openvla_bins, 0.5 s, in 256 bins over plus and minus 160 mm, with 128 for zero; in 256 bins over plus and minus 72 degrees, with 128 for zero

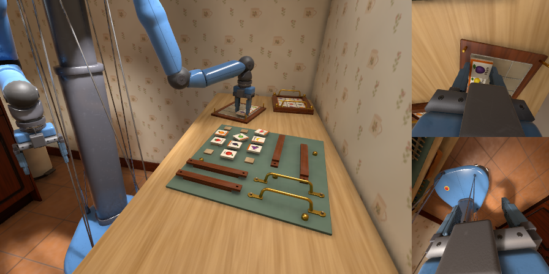R -502 84 718, 0 90 44, -77 28 -57, 94. L 184 -133 1145, 0 90 44, -83 -25 50, 47. Base. Camera 1233, 0 -90 -44

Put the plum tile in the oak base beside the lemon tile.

128 128 128 128 128 128 255 128 137 132 128 128 128 120 128 128 128
